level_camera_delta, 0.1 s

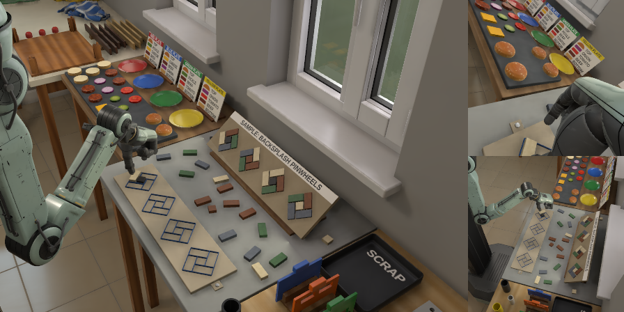R -283 872 1135, -5 100 2, 37 0 93, 33, tips 19 20 149, 20 93 150, 8 52 89, -13 49 79. Base. Camera 930, 1 60 80, 100 -1 0

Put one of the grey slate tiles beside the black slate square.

R517500526501529500500t500500500i500499500m500500500r500500500 B500500500
